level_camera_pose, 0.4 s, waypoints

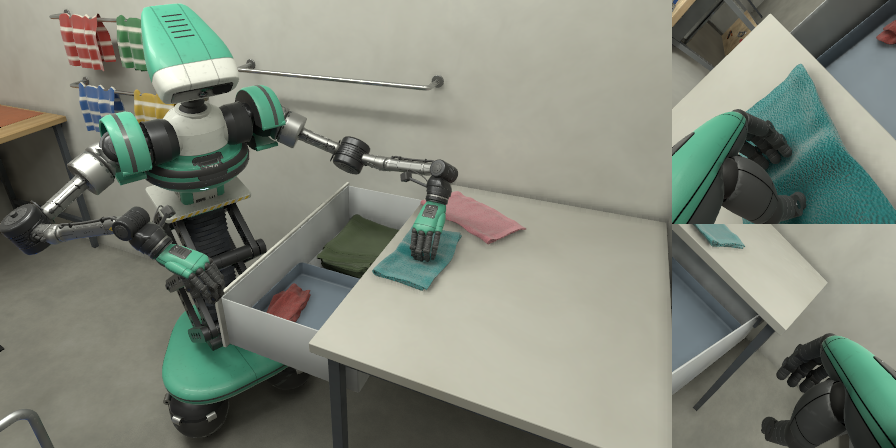R -317 694 912, 17 98 -4, 95 -17 -25, 43, tips 15 18 125, 21 76 126, 4 75 125, -13 76 122, -27 78 109. L 205 760 1159, 1 100 1, 49 -1 87, 40, tips 15 -19 125, 21 -73 125, 4 -74 125, -13 -75 122, -28 -77 109. Base. Camera 976, -2 50 87, 100 4 0
R421673478517598496595483475043t500500500i500500500m500500500r500500500l500500500 L551690540501600501549499587040t500500500i500500500m500500500r500500500l500500500 B500500500

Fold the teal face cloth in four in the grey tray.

R421674478517599496595483475043l500499500 L551691540500600501549499587012t502475493i499512498m500506499r500506500l500506500
